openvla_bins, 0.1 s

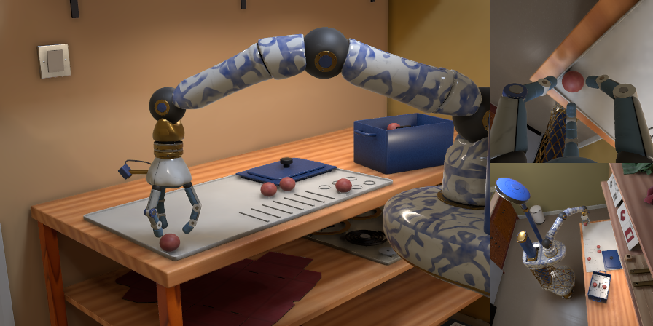R -156 132 1330, -1 98 20, 53 -16 83, 52, tips 0 -34 146, 30 17 147, -30 17 147. Base. Camera 505, -4 -97 -25

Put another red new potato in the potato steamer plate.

128 133 129 128 128 128 77 128 130 128 126 127 128 130 127 128 128 128 128
